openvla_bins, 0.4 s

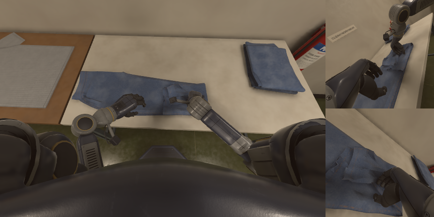R 148 -22 682, 0 40 92, 26 -88 39, 27, tips 15 25 124, 21 68 125, 4 68 125, -12 68 122, -28 70 110. L -110 2 575, 30 10 95, -65 75 12, 36, tips 15 -21 124, 21 -72 125, 4 -72 125, -12 -72 122, -27 -74 109. Base. Head 0 66. Camera 1459, 0 -41 -91

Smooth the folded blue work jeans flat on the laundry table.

127 130 127 128 128 128 43 128 133 128 128 124 129 128 121 128 128 122 128 128 122 127 128 128 128 128 128 128 94 128 128 128 128 128 128 128 128 128 128 128 128 128 128 128 128 128 128 128 128
